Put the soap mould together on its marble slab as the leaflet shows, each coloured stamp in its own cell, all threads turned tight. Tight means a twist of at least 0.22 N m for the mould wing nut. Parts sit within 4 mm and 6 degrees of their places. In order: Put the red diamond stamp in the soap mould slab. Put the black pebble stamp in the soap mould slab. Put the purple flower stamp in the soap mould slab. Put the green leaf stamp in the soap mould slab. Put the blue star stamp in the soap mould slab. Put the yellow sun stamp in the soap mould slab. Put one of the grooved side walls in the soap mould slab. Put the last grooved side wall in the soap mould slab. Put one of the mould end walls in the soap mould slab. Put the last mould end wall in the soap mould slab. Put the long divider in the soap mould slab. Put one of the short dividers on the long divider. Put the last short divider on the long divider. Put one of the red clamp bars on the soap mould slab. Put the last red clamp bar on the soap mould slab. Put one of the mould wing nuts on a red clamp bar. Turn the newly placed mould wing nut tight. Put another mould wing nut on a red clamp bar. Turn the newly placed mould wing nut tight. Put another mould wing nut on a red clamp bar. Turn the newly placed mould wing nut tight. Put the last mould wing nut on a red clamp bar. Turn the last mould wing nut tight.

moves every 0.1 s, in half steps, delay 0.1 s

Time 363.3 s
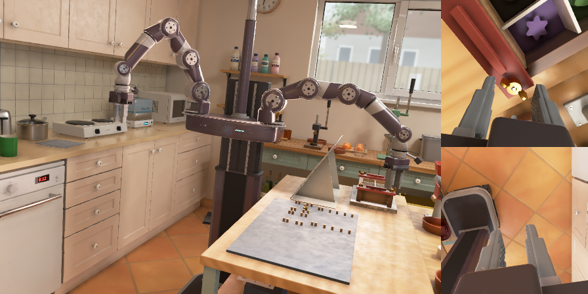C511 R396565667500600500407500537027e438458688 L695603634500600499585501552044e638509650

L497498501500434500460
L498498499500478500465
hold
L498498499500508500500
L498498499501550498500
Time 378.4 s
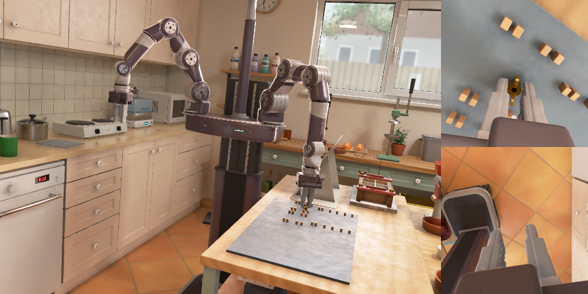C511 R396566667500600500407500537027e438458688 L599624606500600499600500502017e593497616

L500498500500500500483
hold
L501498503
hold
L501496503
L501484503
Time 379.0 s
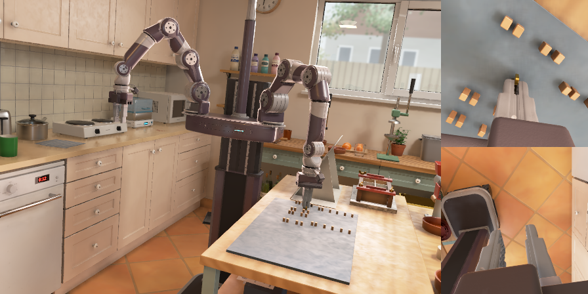C511 R396566667500600500407500537027e438458688 L599624606500600499600500501003e593497616

L499468502
L499442502
L501420503
L505412503502498501500
L513414505502496501500
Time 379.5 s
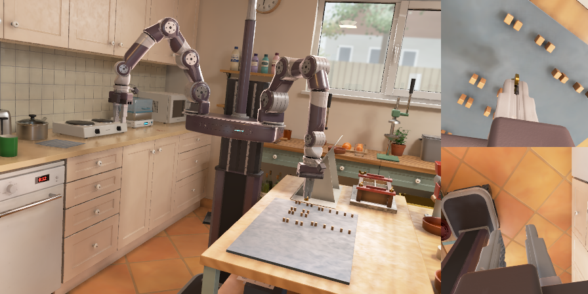C511 R396566667500600500407500537027e438458688 L599611606501600499600500502003e591486621

L543432505501488503500
L577456505501480503500
L608478506502470501500
L627494509501464498500
L630500511501464498500
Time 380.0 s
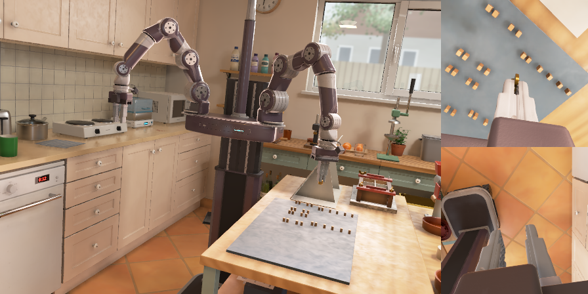C511 R396566667500600500407500537027e438458688 L614596607498600499599502517003e596475631

L622500509501466498500
L594498507502474496500
L560498507502484496500
L529498505499492497500
hold
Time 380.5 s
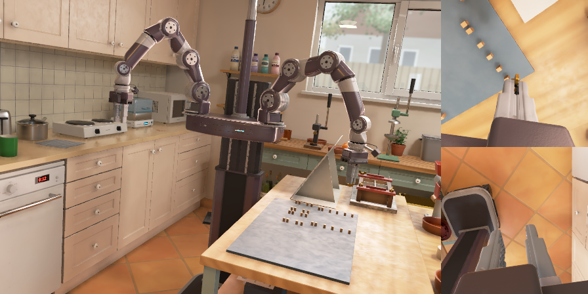C511 R396565667500600500407500537027e438458688 L642596609499600499591501542003e611481634

hold
hold
hold
B494500500
B482500500
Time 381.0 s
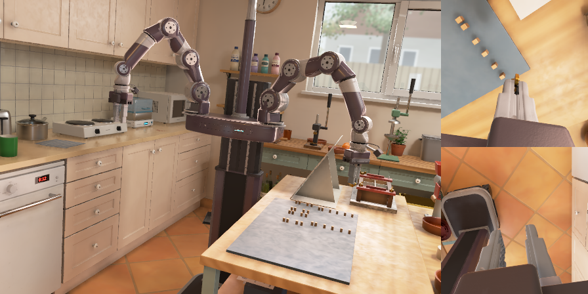C511 R396566667500600500407500537027e438458689 L643596609500600499590501543003e611481635

B470500500
B460500499
B451500499
B443500499
B438500499
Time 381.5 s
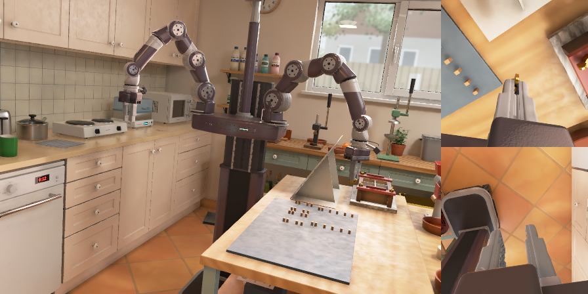C511 R405565690500600500407500537027e447458711 L652596632500600499590501543003e620481657

B437500499
B437500500
B440500500
B445500499
B453499499
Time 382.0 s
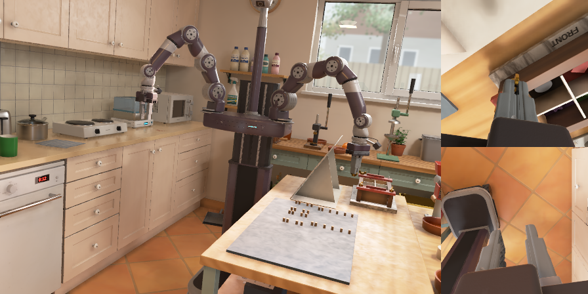C511 R417565722500600500407500537027e459458742 L664596663499600499591501542003e632481688

B463499500
B474500500
B486500500
hold
hold
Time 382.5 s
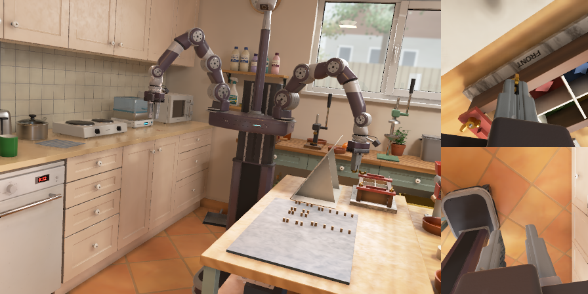C511 R421565734500600500407500537027e463458753 L668596674499600499591501542003e636481699

hold
hold
hold
L516498513500496500500
L535498519500492500500
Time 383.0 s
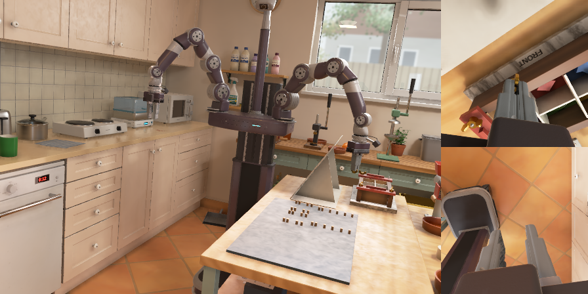C511 R421565733500600500407500537027e463458753 L669596674500600499590501543003e637481699

L562498529500486500500
L586498539501480498500
L601498545501476498500
L609498547501474498500
L611500546501474498500
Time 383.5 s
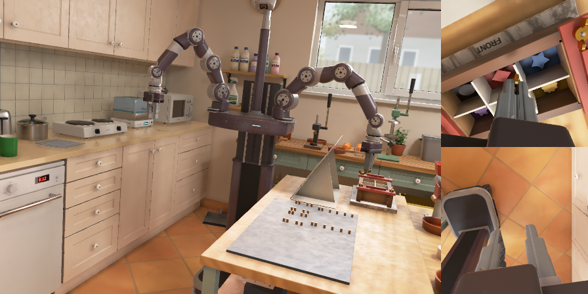C511 R421565733500600500407500537027e463458753 L692596684499600499580501560003e649488707

L610500546499474497500
L601502541499476497500
L589504537502478496500
L563506527502484496500
L535506515501492498500
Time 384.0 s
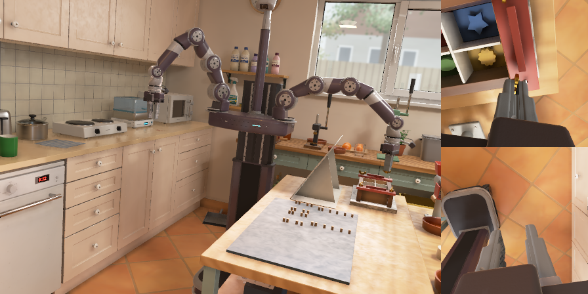C511 R421565733500600500407500537027e463458753 L717597695500600499566501575003e660503713

L513502505
L502498501499498497500
L497498501
L497498501500500500500
hold
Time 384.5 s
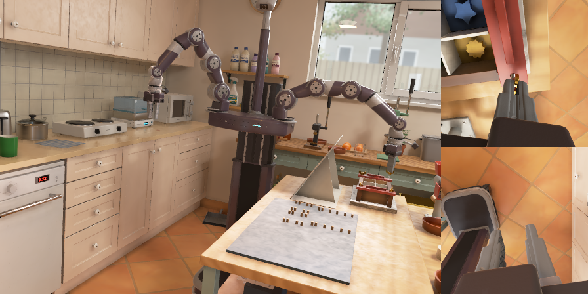C511 R421565733500600500407500537027e463458753 L719597696500600499565500576003e661505714

hold
hold
L498502499
L496506498500502500500
L496508498
L498506499
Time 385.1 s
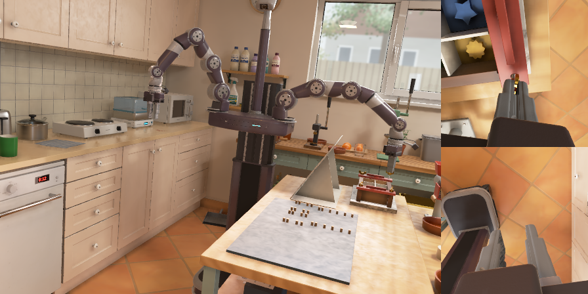C511 R421565733500600500407500537027e463458753 L719599695500600499566500575003e661506713

L499506502
L499504502
L497504501
L497504501
L497506501
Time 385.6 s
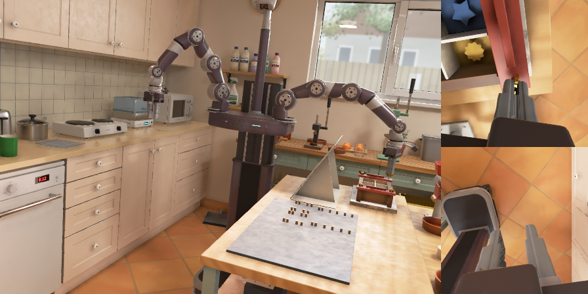C511 R421565733500600500407500537027e463458753 L719601695500600499566500575003e662507713

L499508502
L499508502
L497506501
L497504501
hold
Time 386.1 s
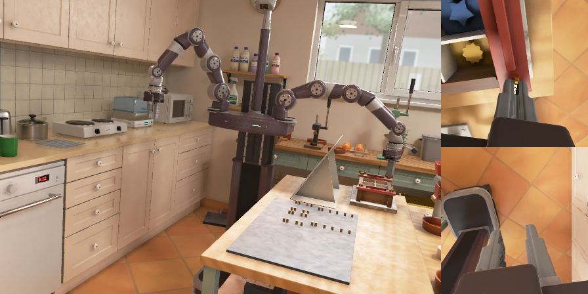C511 R421565733500600500407500537027e463458753 L719603695500600499566500575003e662509713

hold
hold
L497502501500546500500
L497502501500592500500
L497500501500608500500
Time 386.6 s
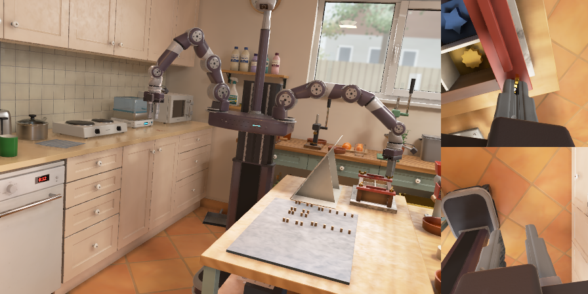C511 R421565733500600500407500537027e463458753 L719603695501600499587500549003e662509713

L497500501500610500500
L499500502500610500500
L499500502500610500500
L499500502500610500500
L499500502500610500500
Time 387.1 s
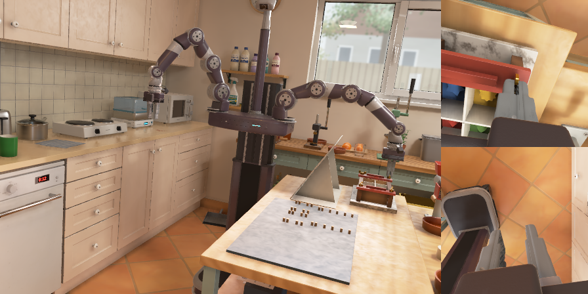C511 R421565733500600500407500537027e463458753 L719603695500600499586499449003e662509713

L500500500500610500500
L500498500500608500500
L500498500501608498500
L500498500501602498500
L500498500500564500500
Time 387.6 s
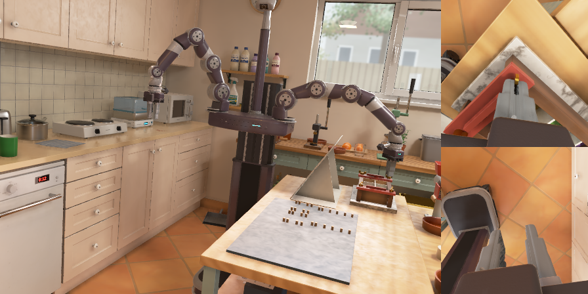C511 R421565733500600500407500537027e463458753 L719603695500600499502499400003e662509713

hold
hold
hold
L500498500500500500540
L500498500500500500540
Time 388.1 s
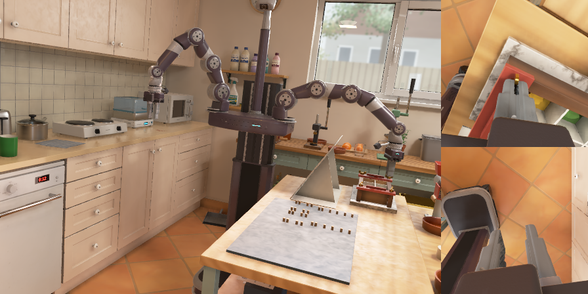C511 R421565733500600500407500537027e463458753 L719603695500600499492499400009e662509713

L500500500500500500520
hold
L497498501501472498500
L497498501501426498500
L497496501498394499500
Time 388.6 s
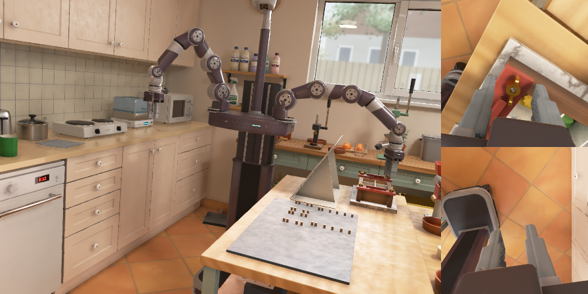C511 R421565733500600500407500537027e463458753 L719603695500600500518500402044e662509713

L499496502498384499500
L499498502500384500500
L499498502500384500500
L497498501500384500500
L497498501500384500500
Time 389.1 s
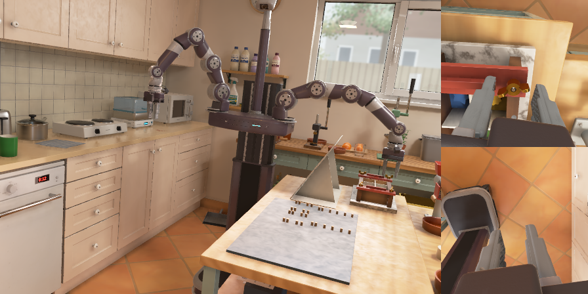C511 R421565733500600500407500537027e463458753 L719603695500600499596500473044e662509713

L498498499500384500500
L500498500500382500500
L499498502500384500500
L499498502500384500500
L497498501501410498460
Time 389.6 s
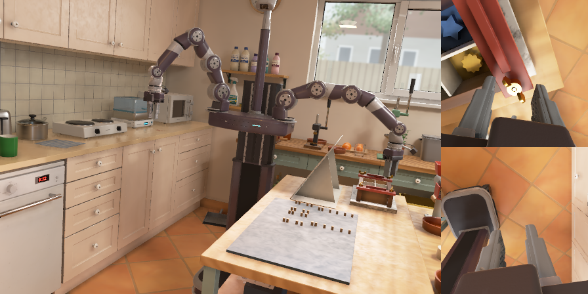C511 R421565733500600500407500537027e463458753 L719603695499600499567501575044e662510713

L497498501501458498460
L497498501500490500477
hold
hold
hold
L497498501500526500500
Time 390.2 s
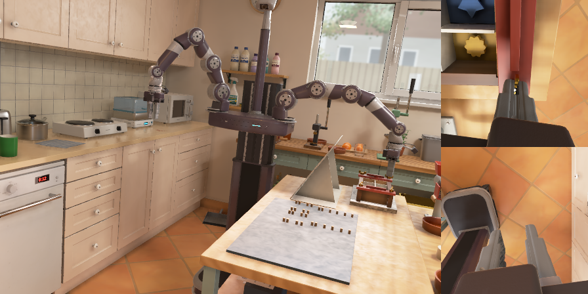C511 R421565733500600500407500537027e463458753 L719603695500600499551501586003e662509713

L497498501500574500500
L497498501500606500500
L497498501500616500500
L497498501500618500500
L499498502500616500500
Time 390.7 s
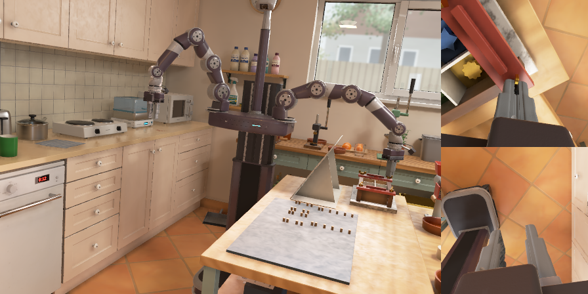C511 R421565733500600500407500537027e463458753 L719603695500600500598500521003e662509713

L499498502500616500500
L499498502500616500500
L500498500500616500500
L500498500500618500500
L500498500500618500500
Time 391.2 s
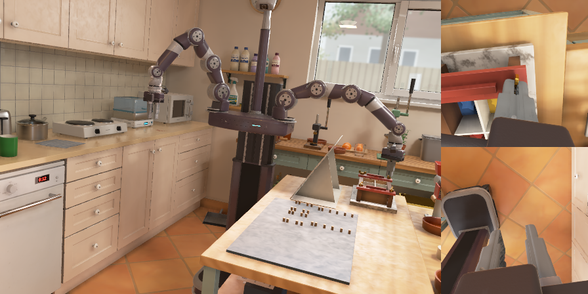C511 R421565733500600500407500537027e463458753 L719603695500600499563499422003e662509713

L500498500500616500500
L500498500500616500500
L500498500500616500500
L500498500500616500500
L500498500500618500500
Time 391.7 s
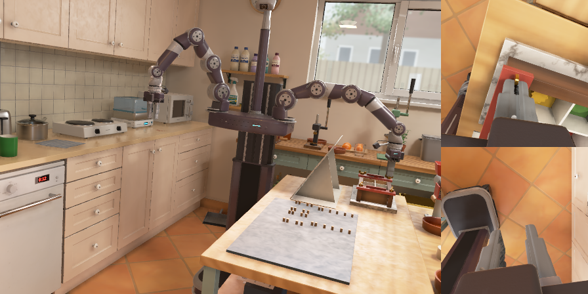C511 R421565733500600500407500537027e463458753 L719603695500600499458499409003e662509713

L501498498500618500500
L501498498498616499500
L501498498498616499500
L501498498498616499500
L499498497498616499500
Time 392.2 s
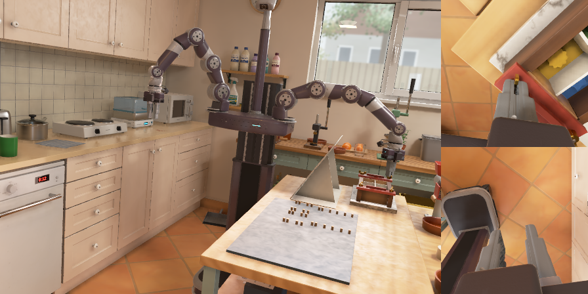C511 R421565733500600500407500537027e463458753 L719603695499600499400499498003e662510713

L499498497498618499500
L498498499498618499500
L498498499498616499500
L498498499500616500500
L498498499500616500500
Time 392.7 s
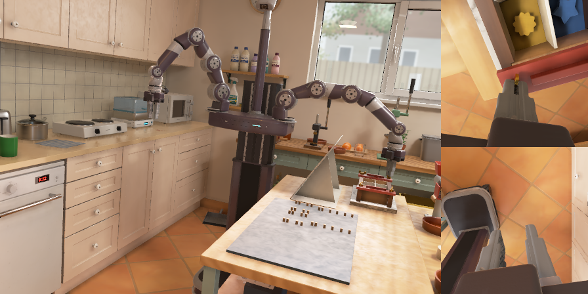C511 R421565733500600500407500537027e463458753 L719603695500600499455501589003e662509713

L498498499498590499500
L498498499498544499500
hold
hold
L498498499500500500540
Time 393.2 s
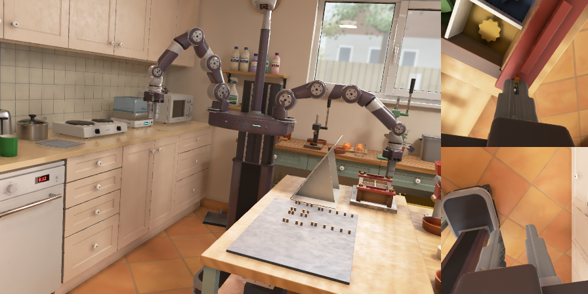C511 R421565733500600500407500537027e463458753 L719603695500600499506501600003e662509713

L498498499500500500540
L498498499500500500539
hold
L499498502500492500500
L498498504500450500500
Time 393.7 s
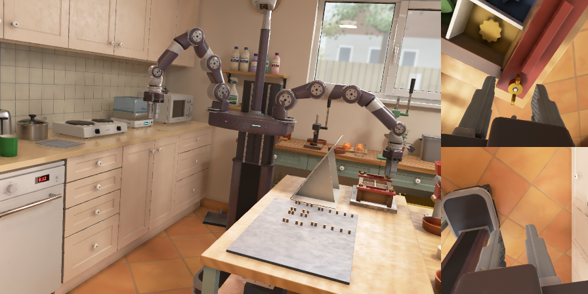C511 R421565733500600500407500537027e463458753 L719603695500600499505501600044e662510713

L497498501500406500500
L497498501500386500500
L497496501500384500500
L499496502500384500500
L499498502500384500500
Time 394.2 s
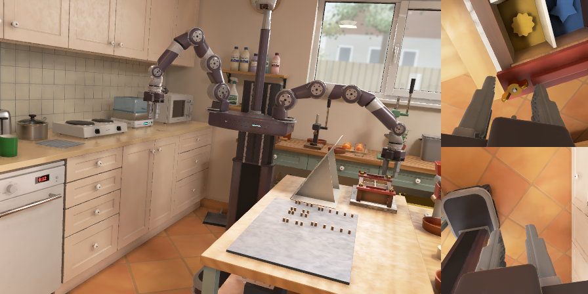C511 R421565733500600500407500537027e463458753 L719603695500600499423501564044e662509713

L497498501500384500500
L497498501500384500500
L498498499500384500500
L497498501500384500500
L499498502500382500500
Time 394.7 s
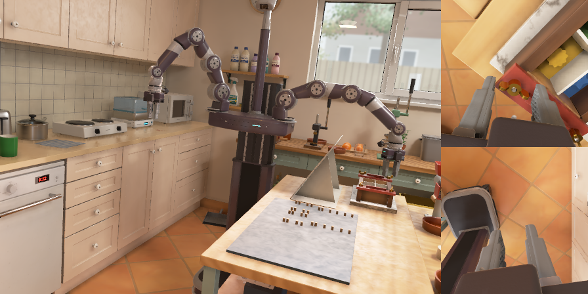C511 R421565733500600500407500537027e463458753 L719603695500600499408500460044e662509713

L499498502500382500500
L497498501499384502500
L497498501499384502500
L499498502500384500500
L500498500500384500500
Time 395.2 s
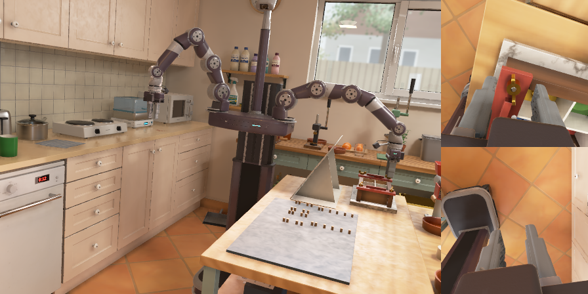C511 R421565733500600500407500537027e463458753 L719603695500600499497499400044e662509713

L498498499500384500500
L497498501500384500500
L499498502500384500500
L499496502500384500500
L497496501500384500500
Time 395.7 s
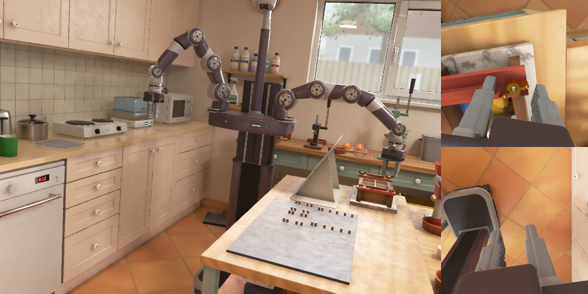C511 R421565733500600500407500537027e463458753 L719603695499600499582500443044e662510713

L497498501501384498500
L500498500501384498500
L500498500500384500500
L499498502500382500500
L497498501500392500460
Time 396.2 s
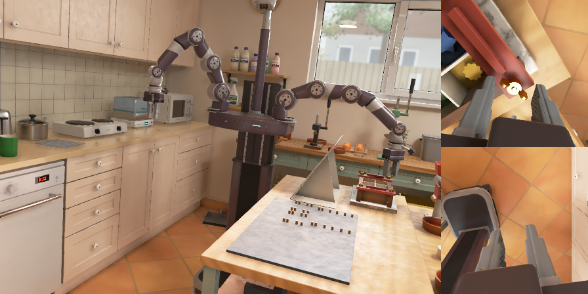C511 R421565733500600500407500537027e463458753 L719603695499600499581501558044e662510713

L497498501500434500460
L497498501501476498465
hold
hold
hold
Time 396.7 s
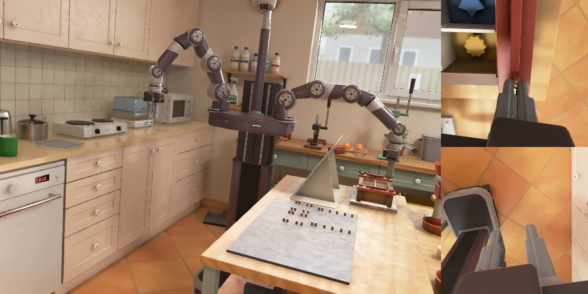C511 R421565733500600500407500537027e463458753 L719603695500600500551500586003e662509713

L497498501498510499500
L497498501498550499500
L497498501500594500500
L497498501500614500500
L497498501500616500500
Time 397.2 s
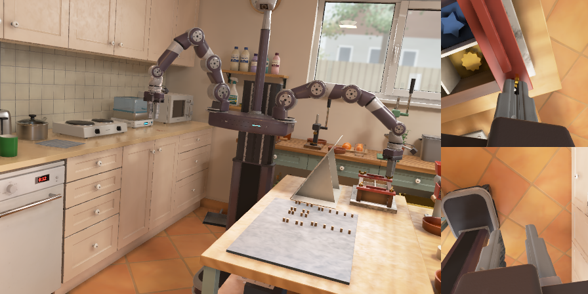C511 R421565733500600500407500537027e463458753 L719603695500600499585500552003e662509713

L499498502500616500500
L499498502500616500500
L499498502500616500500
L499498502500616500500
L500498500500618500500
